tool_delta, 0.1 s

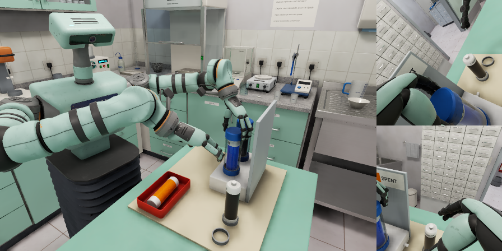R 42 298 498, 36 80 48, 80 0 -61, 79, tips 12 -7 104, 17 85 105, 3 85 105. L 147 322 640, 0 100 1, -60 -1 80, 66, tips 13 0 105, 18 -78 105, 3 -78 105. Base. Camera 536, 0 42 91, 100 0 0

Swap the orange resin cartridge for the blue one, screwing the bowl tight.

R500500500500500500499t500500500i500500500m500500500 L501499500501501445501t500500500i500500500m500500500 B500500500
